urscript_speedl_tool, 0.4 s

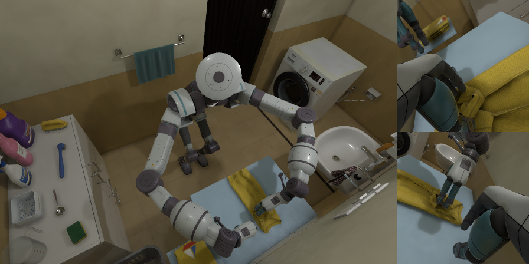R 308 1128 178, 17 98 7, 93 -18 32, 16, tips 21 32 153, 23 83 155, 9 54 93. L 459 1203 321, 0 100 2, 86 -1 51, 58, tips 21 -19 153, 30 -97 155, 6 -97 154. Base. Camera 2055, 5 82 57, 100 -6 0

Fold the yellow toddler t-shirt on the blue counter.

speedl(in_tool([0.000, 0.000, 0.000, 0.00, 0.00, 0.00]), a=5) # right
rq_move(221) # right
set_thumb([0.000, 0.000, 0.000]) # right
set_index([0.000, 0.000, 0.000]) # right
set_middle([0.000, 0.000, 0.000]) # right
speedl(in_tool([0.001, 0.000, 0.025, 0.00, 0.00, 0.00]), a=5) # left
rq_move(131) # left
set_thumb([0.000, 0.000, 0.000]) # left
set_index([0.000, 0.000, 0.000]) # left
set_middle([0.000, 0.000, 0.000]) # left
set_base([0.000, 0.000, 0.000])
